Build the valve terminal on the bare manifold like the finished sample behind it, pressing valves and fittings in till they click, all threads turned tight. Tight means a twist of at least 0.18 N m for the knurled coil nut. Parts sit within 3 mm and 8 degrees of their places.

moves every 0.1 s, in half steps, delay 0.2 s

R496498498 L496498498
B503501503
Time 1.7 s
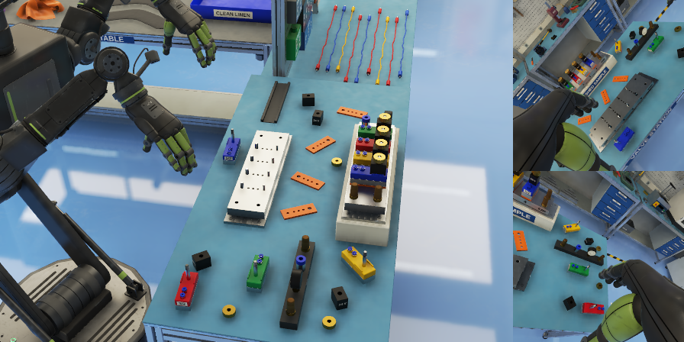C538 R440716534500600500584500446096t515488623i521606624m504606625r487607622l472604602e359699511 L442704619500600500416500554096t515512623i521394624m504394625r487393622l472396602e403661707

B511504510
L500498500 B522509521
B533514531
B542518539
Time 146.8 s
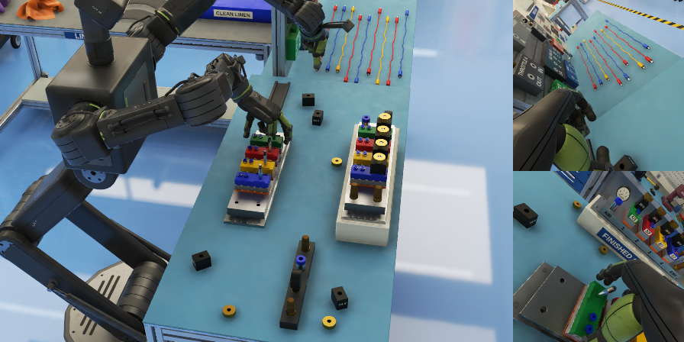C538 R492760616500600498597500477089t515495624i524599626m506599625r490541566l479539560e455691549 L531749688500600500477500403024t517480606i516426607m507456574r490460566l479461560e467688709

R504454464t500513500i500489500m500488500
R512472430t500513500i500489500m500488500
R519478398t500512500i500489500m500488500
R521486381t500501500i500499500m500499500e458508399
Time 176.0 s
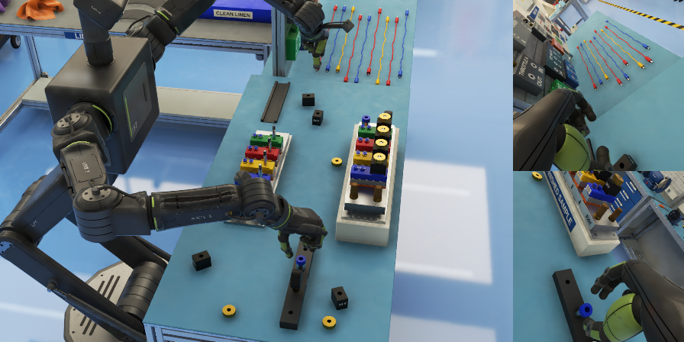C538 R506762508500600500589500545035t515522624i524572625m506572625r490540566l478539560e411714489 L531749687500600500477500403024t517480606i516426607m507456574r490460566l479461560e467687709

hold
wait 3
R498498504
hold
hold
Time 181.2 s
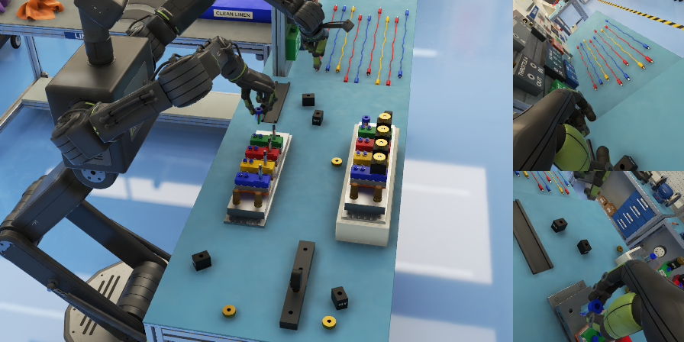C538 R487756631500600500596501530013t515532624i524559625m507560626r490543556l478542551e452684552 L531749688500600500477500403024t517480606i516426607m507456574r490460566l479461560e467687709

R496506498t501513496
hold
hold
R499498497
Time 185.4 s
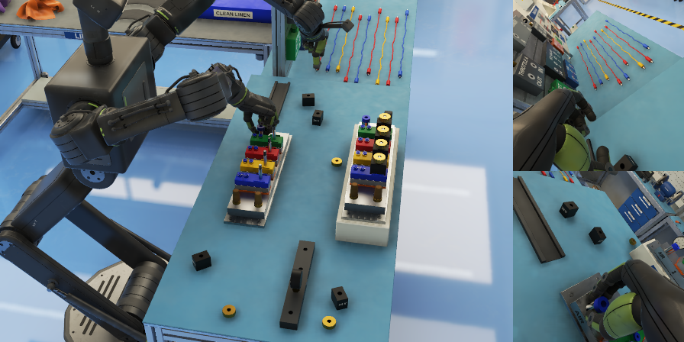C538 R488771632503600499595497530011t517533624i524558625m505559625r490543556l478542551e457693554 L531749688500600500477500403024t517480606i516426607m507456574r490460566l479461560e467687709

R500494496
R500490496t497517494
hold
hold
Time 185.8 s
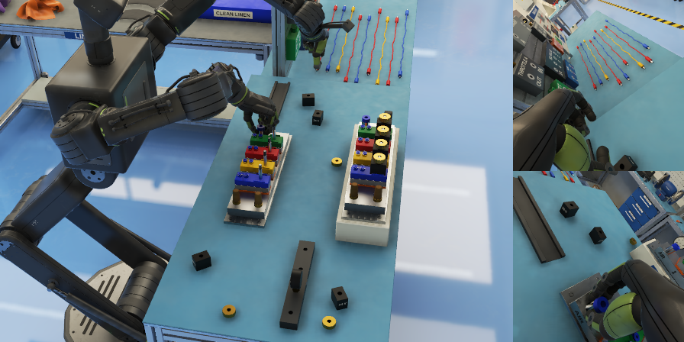C538 R488770632502600499595498530011t517533624i524558625m505559626r490543556l478542551e457693554 L531749688500600500477500403024t517480606i516426607m507456574r490460566l479461560e467687709

R496498498500500500500
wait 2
Rt496516495
Rt497514496m500492497
Rt499506499i500498500m500497499
Rt500499500i500501500m500501500
Rt500497500i500503500m500503500
Rt500495500i500505500m500504500
Rt499491500i500510500m500510500r500498503l500499503
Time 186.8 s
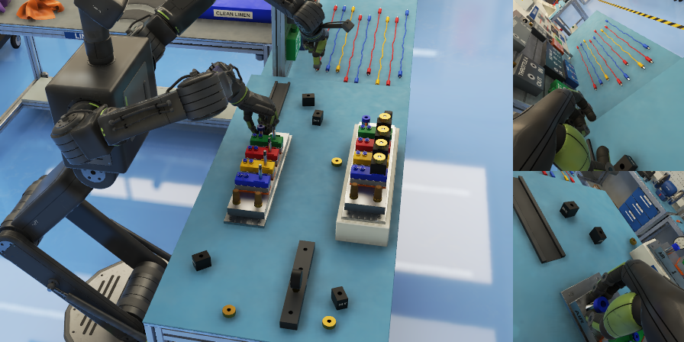C538 R488770632502600499595498530014t517532624i524560626m505561626r490543556l478542551e457693554 L531749688500600500477500403024t517480606i516426607m507456574r490460566l479461560e467687709

Rt499494500m501508499r500499503
Rt499497500i500505500m501505499r500498506l501498506
Rr500499504l500499503
Rl500500503
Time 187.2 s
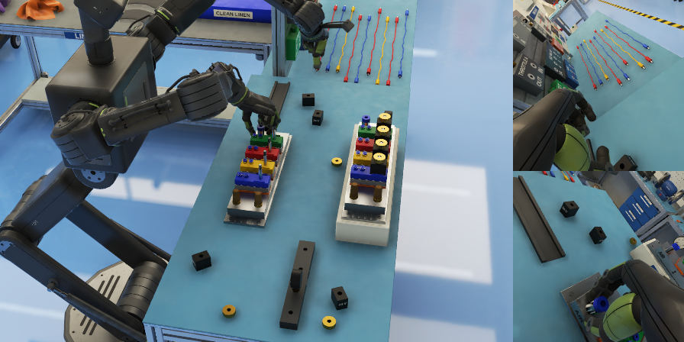C538 R488770632502600499595498530030t516524624i524569625m505569626r490542559l478541553e457693554 L531749688500600500477500403024t517480606i516426607m507456574r490460566l479461560e467687709

Rr500500502l500500502
R499494497r500500502
R502492496r500500502
R502494496501502498500r500500502l501500501
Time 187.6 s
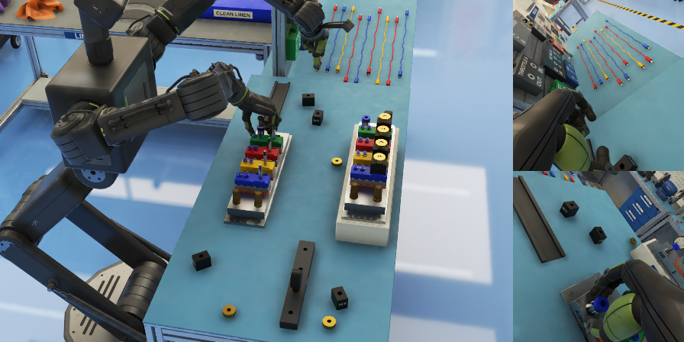C538 R488770632502600499595498530030t515524624i524569625m506570625r490541563l478540558e457693554 L531749688500600500477500403024t517480606i516426607m507456574r490460566l479461560e467687709

hold
R496498498r500500502
R496496498t500496500i500504500m500503500r500499501l500499501
R498476499m500504500r500499501
R498452499
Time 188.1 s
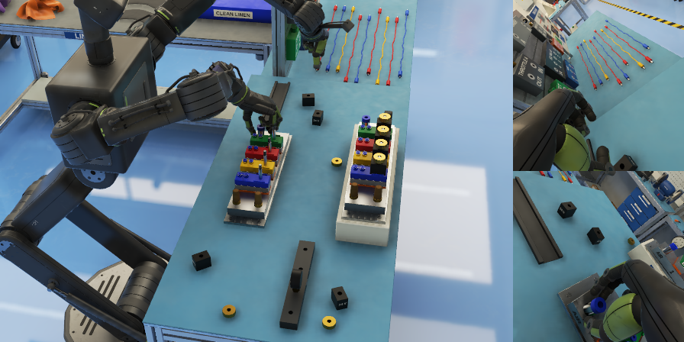C538 R488769632503600499596498529030t515524624i524569625m506570625r490541565l479540559e457692553 L531749688500600500477500403024t517480606i516426607m507456574r490460566l479461560e467687709

R498432490
R499422479500502500500e474460476
R502424454500504500500e469462458
R506432429500508500500e466470438
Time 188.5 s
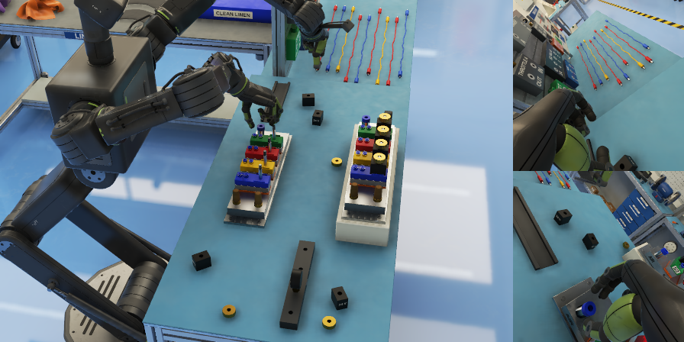C538 R489758630503600499596498529038t515521624i524573626m506574625r490540566l478539559e453686550 L531749688500600500477500403024t517480606i516426607m507456574r490460566l479461560e467687709

R509446406500510500500e463482421
R510460394500512500500e458492414
R510472385500514500500e454502413
R511480383499514502500e453510414
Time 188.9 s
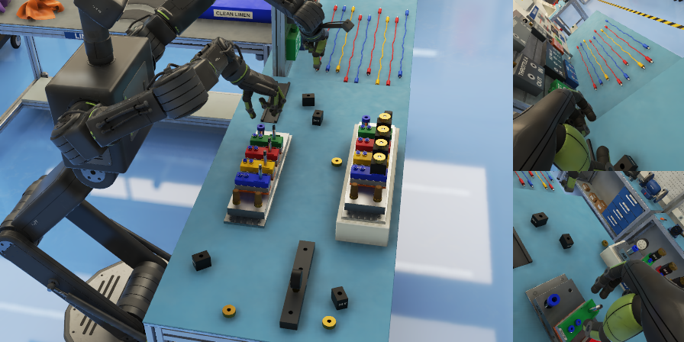C538 R490745614503600499597498523038t515520624i524573626m506574625r490540566l478539559e444681533 L531749688500600500477500403024t517480606i516426607m507456574r490460566l479461560e467687709

R511490383499514502500e451516418
R511496383500514500500e448522421
R512498381500512500500e445526426
R513502379500512500500e444530432
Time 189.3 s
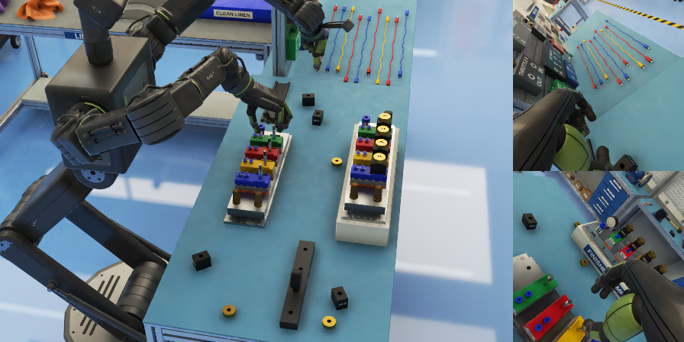C538 R493742588502600499599498512038t515520624i524573626m506574625r490540566l478539559e433685514 L531749688500600500477500403024t517480606i516426607m507456574r490460566l479461560e467687709

R510506380500514500500e445532439
R510508380500514500500e446534447
R512510381500514500500e449534455
R511512383500514500500
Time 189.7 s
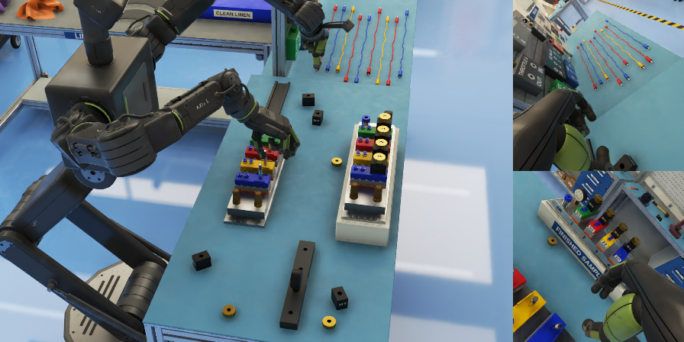C538 R496743562501600500600499502038t515520624i524573626m506574625r490540566l478539559e420692500 L531749688500600500477500403024t517480606i516426607m507456574r490460566l479461560e467687709

R511514383498514499500
R511514383498514499500
R513516384500514500500
R513520384500514500500e470524483
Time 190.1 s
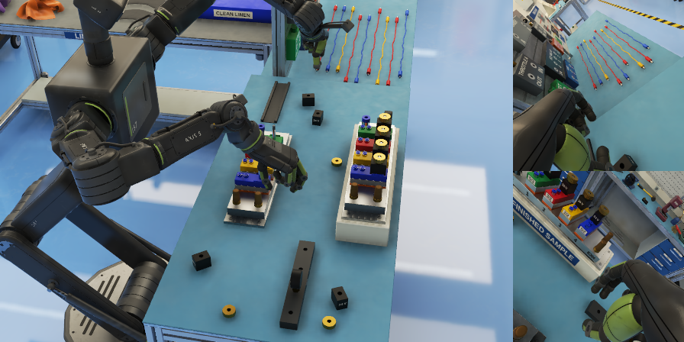C538 R499746536501600499600499492038t515520624i524573626m506574625r490540566l478539559e410700492 L531749688500600500477500403024t517480606i516426607m507456574r490460566l479461560e467687709

R510522385500514500500e475518488
R511520387500514500500
R510524394498512499500
R509526404498512499500
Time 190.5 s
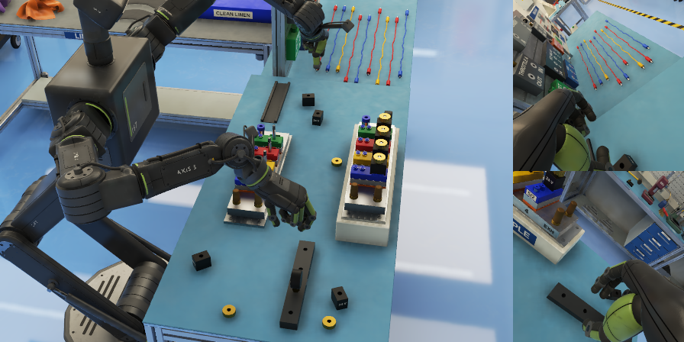C538 R501751510500600500598500482038t515520624i524573626m506574625r490540566l478539559e404705489 L531749688500600500477500403024t517480606i516426607m507456574r490460566l479461560e467687709

R505518436
R502508474
hold
hold
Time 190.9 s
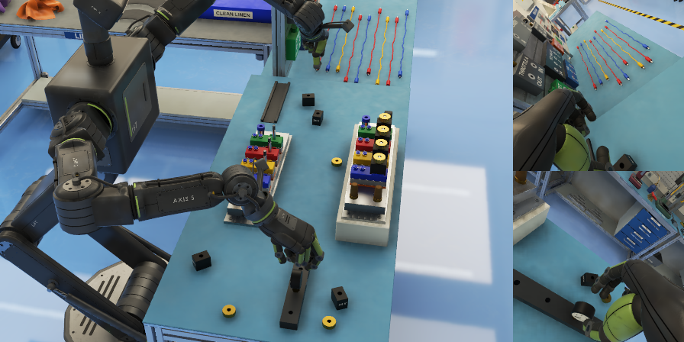C538 R503757493500600500597500475038t515520624i524573626m506574625r490540566l478539559e404709488 L531749687500600500477500403024t517480606i516426607m507456574r490460566l479461560e467687709

hold
hold
hold
R497496505
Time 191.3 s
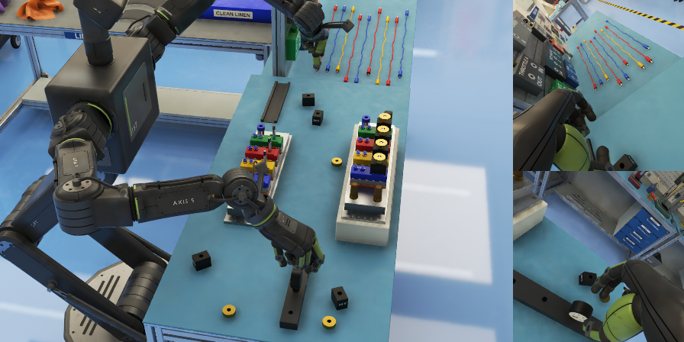C538 R503757493501600500597499475038t515520624i524573626m506574625r490540566l478539559e404709488 L531749687500600500477500403024t517480606i516426607m507456574r490460566l479461560e467687709

R496496507
hold
hold
hold
R498518499501500503500
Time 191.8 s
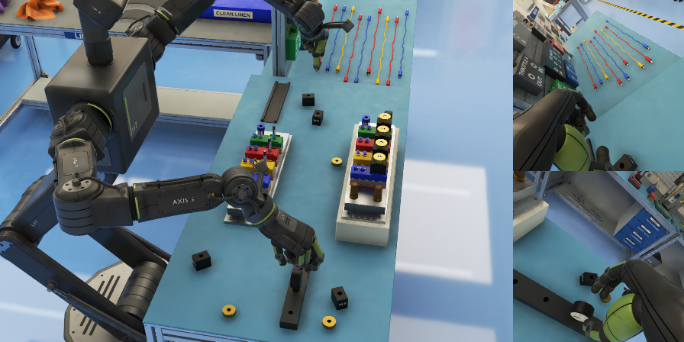C538 R503757494501600499597499475038t515520624i524573626m506574625r490540566l478539559e403708488 L531749688500600500477500403024t517480606i516426607m507456574r490460566l479461560e467687709

R498538499t500506500i500495500m500495500
R498546499e504508500
R497542501500498500500t500506500i500494500e504506500
R499524502t500505500i500494500m500495500
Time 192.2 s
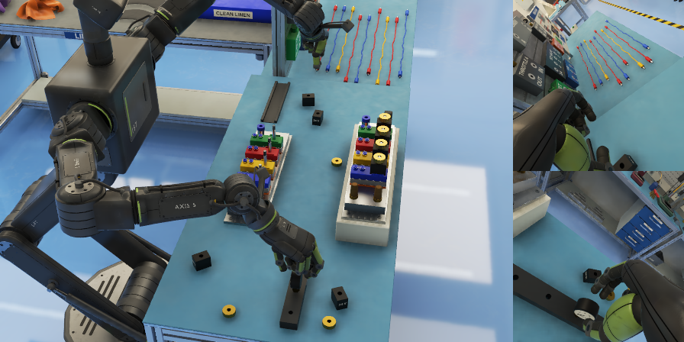C538 R503764493499600500597501475031t515524624i524570626m506570625r490540566l478539559e404710488 L531749687500600500477500403024t517480606i516426607m507456574r490460566l479461560e467687709

Rt500504500i500494500m500495500
Rt500504500i500494500
Rt500504500i500494500m500495500
Rt500504500i500494500m501495500
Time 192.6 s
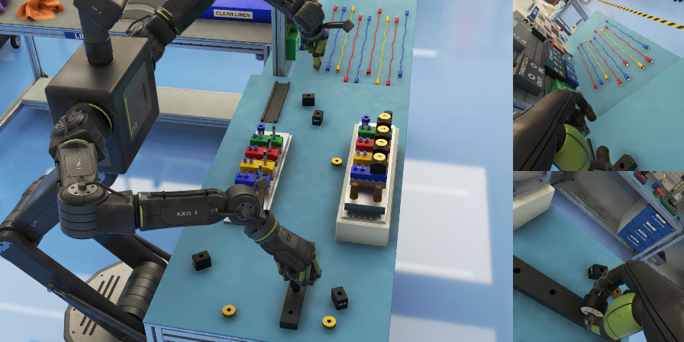C538 R503767493499600500597501476020t515529625i524563626m506565625r490540566l478539559e404711488 L531749687500600500477500403024t517480606i516426607m507456574r490460566l479461560e467687709

Rt500499500i500499500
Rt501512497i499493498m500496498
Rt504533486i497484493m499487493r500500497l501501498
Rt507550471i495475488m498479488
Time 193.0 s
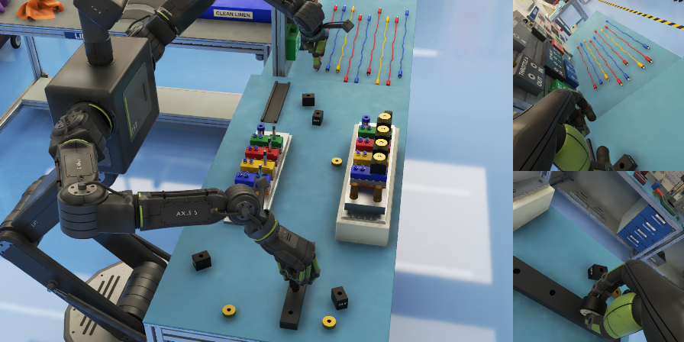C538 R503767493499600500597501476017t515529625i524561626m507562626r490540566l478539559e404711488 L531749687500600500477500403024t517480606i516426607m507456574r490460566l479461560e467687709

Rt508552466i494472486m498476486r500500497l501501497
R497494501i494471485m497475485r500500497
R497480501m495474485r500500497l500500498
R499466502r500500497l500500498
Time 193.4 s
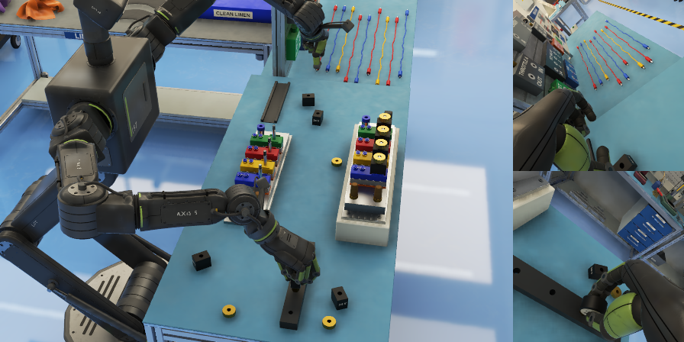C538 R503767493499600500597501476013t515533624i525560626m508562625r490540563l479540557e404711488 L531749687500600500477500403024t517480606i516426607m507456574r490460566l479461560e467687709

R498466504r500500497l500500498
R496474507
R497476523t509550466r500501497l500501498
R499470547
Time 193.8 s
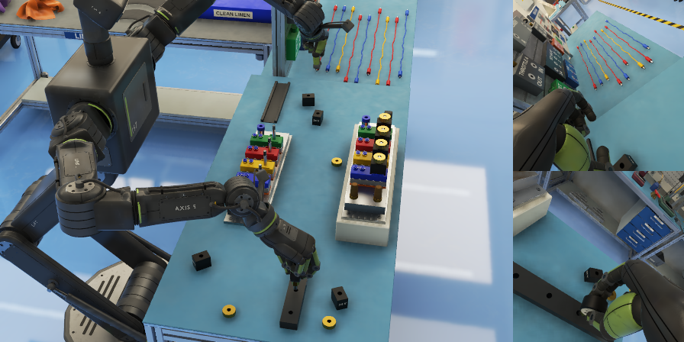C538 R503761494499600500597501476013t515533624i524560626m507561625r490540559l479540554e404709488 L531749687500600500477500403024t517480606i516426607m507456574r490460566l479461560e467687709

R499460578
R496454603r500501499l500501498e524470514
R495454614e529460519
R495456614e535460524
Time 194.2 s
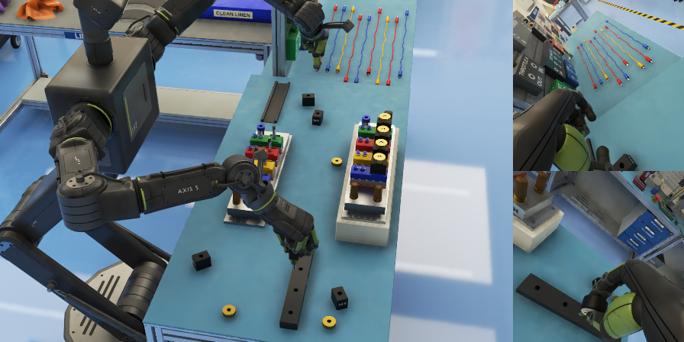C538 R503754509500600500597500476013t515533624i524560626m507562625r490541557l478541552e407705490 L531749687500600500477500403024t517480606i516426607m507456574r490460566l479461560e467687709

R496458616r499501499e541460529
R496462616e548458535
R496464616e551456541
R496466616e552456548
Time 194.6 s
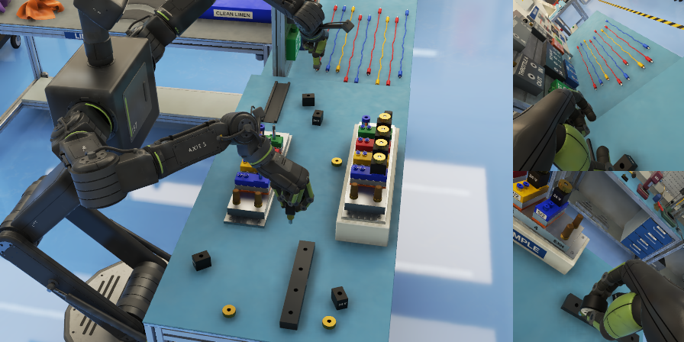C538 R502745534500600500597500476013t515533624i524560626m507562625r490542556l478542551e415696496 L531749688500600500477500403024t517480606i516426607m507456574r490460566l479461560e467687709

R496468616e553458555
R495468618502498501500e554460562
R495472618e553460569
R496478616e554464576
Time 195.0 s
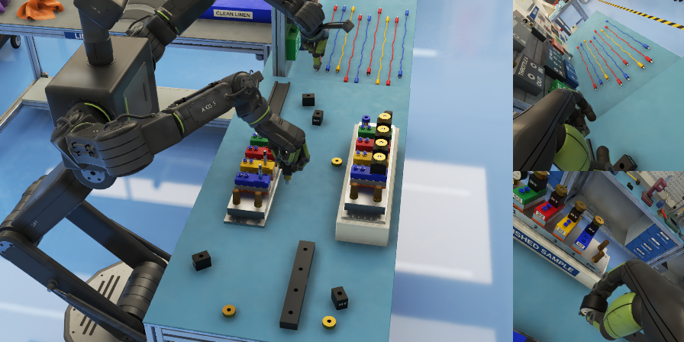C538 R502738560500600500597500476013t515533624i524560626m507562625r490542556l478542551e427686508 L531749688500600500477500403024t517480606i516426607m507456574r490460566l479461560e467687709

R496482616e551468581
R497484619e549474587
R495490618e546478592
R495498618e542486595
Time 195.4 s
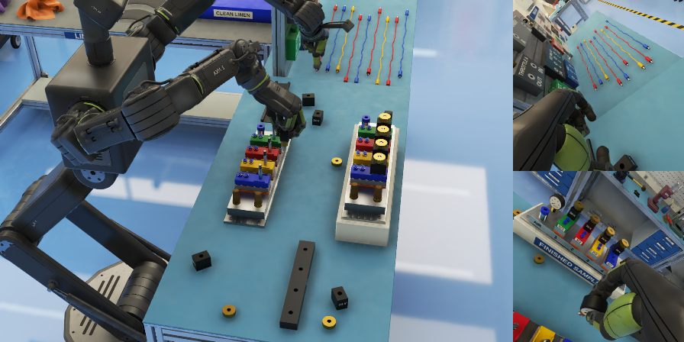C538 R502734586500600500597500476013t515533624i524560626m507562625r490542556l478542551e438679526 L531749688500600500477500403024t517480606i516426607m507456574r490460566l479461560e467687709

R497510615e541494598
R494522611e536504598
R494536602e533514592
R496552589e539536579
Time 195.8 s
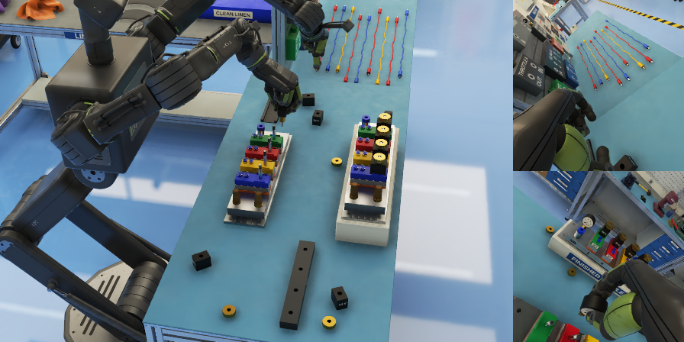C538 R502736612500600500597500476013t515533624i524560626m507562625r490542556l478542551e447677547 L531749688500600500477500403024t517480606i516426607m507456574r490460566l479461560e467687709

R497566565e548566553
R497572543e548584528
R498568521e539580515
R498552508e526562506
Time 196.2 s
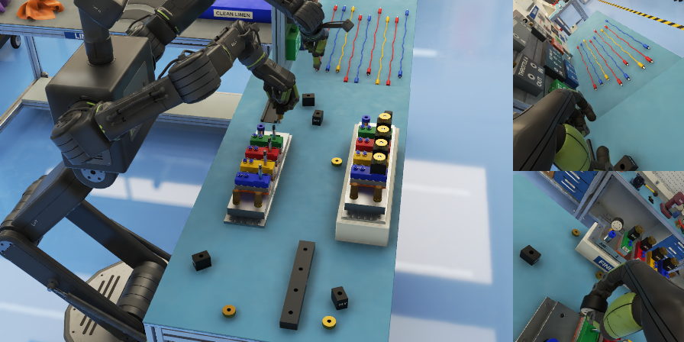C538 R501750628500600500597500477013t515533624i524560626m507562625r490542556l478542551e456690560 L531749688500600500477500403024t517480606i516426607m507456574r490460566l479461560e467687709

R496528503t510550466r500501499e514538503
R496508500e504510502
Re501500503
hold
